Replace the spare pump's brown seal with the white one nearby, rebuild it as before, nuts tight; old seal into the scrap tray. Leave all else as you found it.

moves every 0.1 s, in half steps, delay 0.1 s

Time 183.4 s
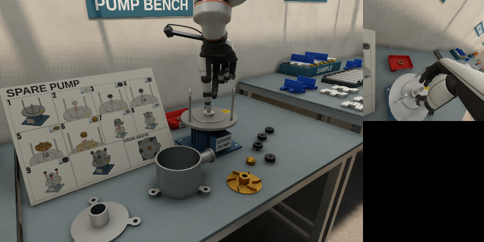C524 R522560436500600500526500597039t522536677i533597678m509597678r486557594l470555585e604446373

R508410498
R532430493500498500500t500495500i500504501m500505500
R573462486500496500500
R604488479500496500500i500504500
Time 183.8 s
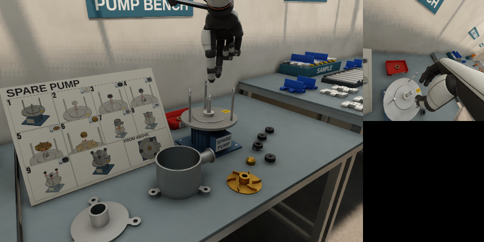C524 R527544435500600500524500597044t522534677i533599678m509599678r486557594l470555585e612441370

R609498477500496500500
R608508475499494498500
R606524476499494498500
R591546481499496498500
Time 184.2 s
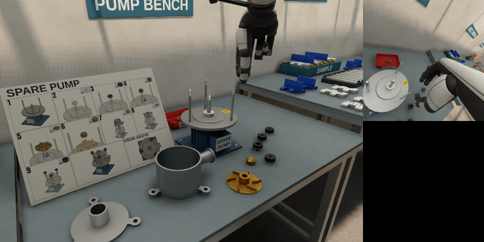C524 R550544430499600500520500598049t522532677i533602678m509602678r486557594l470555585e633435364

R571572485499494498500
R547594490499494498500
R524602495499496498500
R510608497499496498500
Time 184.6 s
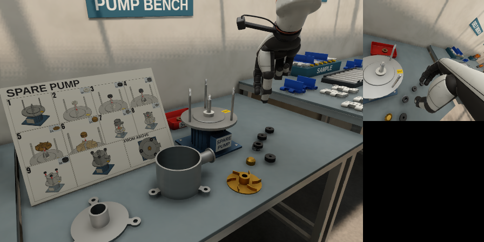C524 R563561427499600500516500599049t522532677i533602678m509602678r486557594l470555585e640434361

R503608501500494500500
R502602499
R500588500503496501500
R500568500
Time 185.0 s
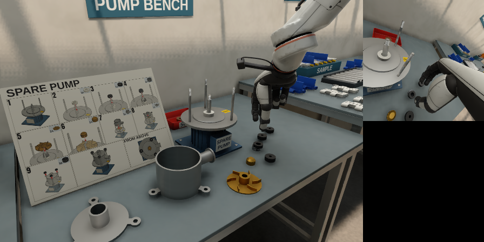C524 R564584427500600499513501599049t522532677i533602678m509602678r486557594l470555585e624437368

R500546500500498500500
R500522500
R502508499
R502500499
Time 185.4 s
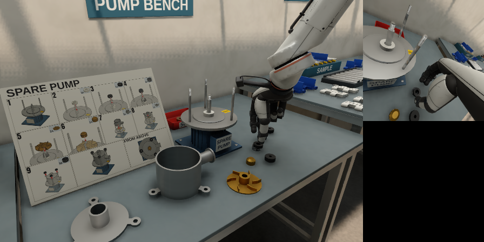C524 R564593427500600499512501599049t522532677i533602678m509602678r486557594l470555585e615440372

hold
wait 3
R501500502
hold
hold
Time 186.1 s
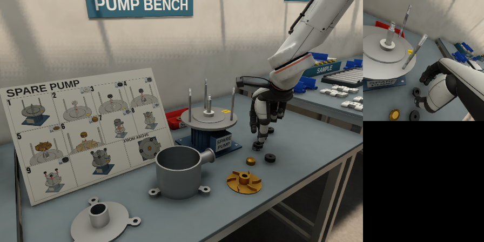C524 R564593427500600500512500599049t522532677i533602678m509602678r486557594l470555585e615441372

hold
R500506500
R499516498501498502500
R501528497
R501534497
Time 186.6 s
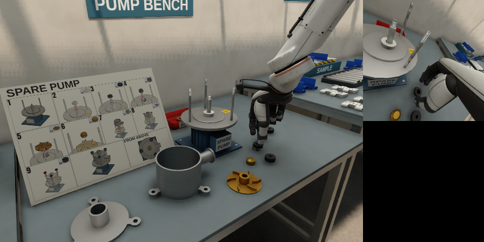C524 R563595427500600500511500599049t522532677i533602678m509602678r486557594l470555585e613441373

R501530497
R502520499
R503510501
hold
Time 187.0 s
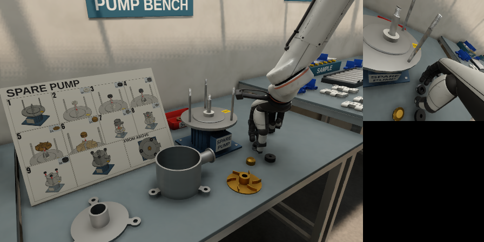C524 R563601427500600500511500599049t522532677i533602678m509602678r486557594l470555585e608444375

R500498500
Rt500504500i500498500m500496500
Rt500510500i500492500m500491500
Rt500513500i500489500m500487500
Rt500512500i500489500m500487500
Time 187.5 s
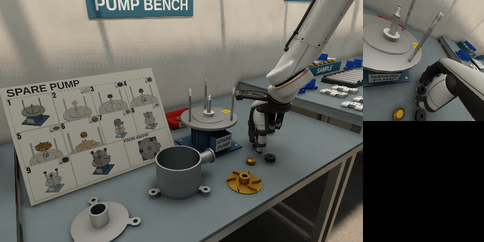C524 R563602427500600500511500599042t522535677i533599678m509598678r486557594l470555585e607445375

Rt500510500i500488500m500493500
Rt500500499i500501500m500499499
Rt500504498i500502500m499497498r500501498l500500498
Rt500507497i499502499m499495497r500500496l501500496
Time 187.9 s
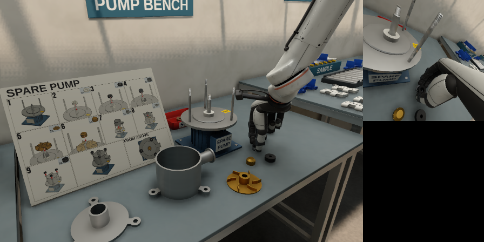C524 R563601427500600500511500599025t522543678i534588678m509590679r486557594l470555585e607445375

Rt500507498i500499499m500496498r500500496
Rt500508498i500496499m500493498r500500496l501501496
Rr500500496l501501496
Rr500500496
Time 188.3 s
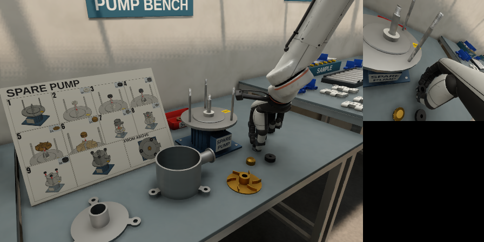C524 R563602427500600500511500599024t522544676i533589677m509590678r486557589l470556580e607445375

Rr500501496l500501497
R502496499t499505499i499500500m500495498r500501496l500501497
R502488499r500501496l500501497
R503478501r499501497l500501497
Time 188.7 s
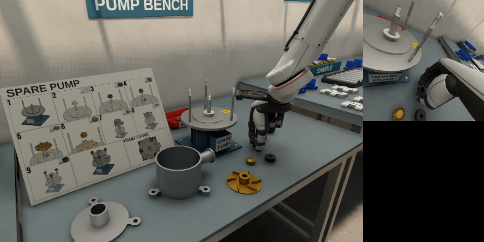C524 R563601427500600500511500599024t522544676i534589677m509590679r486557584l470557576e607445375

R503458501500502500500r499502498l500501498
R503438501
R502418499499504498500
R502404499499504498500t499508498i500499499m500494497r500502498l500501499
